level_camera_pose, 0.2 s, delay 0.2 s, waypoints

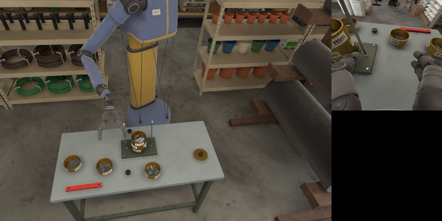R -277 1247 903, 17 56 -81, -98 -1 -21, 142, tips 0 -83 177, 15 81 179, -15 82 178. Base. Camera 1345, 5 73 68, 100 -8 0
R431812476517556419402499479142t500500500i500500500m500500500 B500500500

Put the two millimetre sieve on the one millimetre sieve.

R422811453516557420402499479143i500499500m500499500
